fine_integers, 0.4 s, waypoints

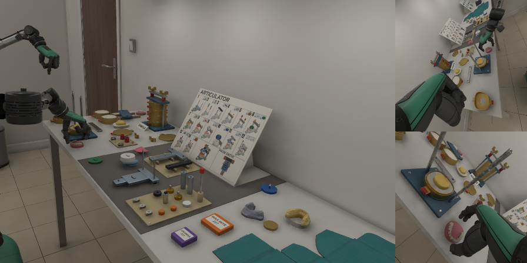R 486 -132 34, 3 -9 -100, 97 25 0, 64, tips 15 7 125, 23 86 125, 6 86 125, -10 40 66, -21 39 60. L 492 298 262, 0 -1 -100, -57 82 0, 0, tips 21 -44 80, 17 -47 124, 6 -44 74, -10 -40 67, -22 -38 60. Base. Camera 118 -1457 513, 58 75 -31, 80 -60 6
48634,-13229,3423,18730,24230,-886,6387,1478,744,12479,2342,8638,12541,639,8623,12522,-1011,4009,6596,-2137,3909,5963,49206,29787,26204,9275,-29953,73,0,2103,-4406,8023,1737,-4672,12417,596,-4368,7425,-1026,-4024,6653,-2217,-3848,5989,0,0,0

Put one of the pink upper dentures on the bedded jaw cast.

48717,-13280,1379,18739,24215,-867,6381,1476,774,12479,2339,8656,12540,636,8641,12525,-1046,4017,6602,-2059,3913,5965,49210,29792,26205,9277,-29954,72,0,2098,-4410,8018,1687,-4827,12490,598,-4405,7433,-1029,-4025,6644,-2211,-3849,5979,-5,-4,1
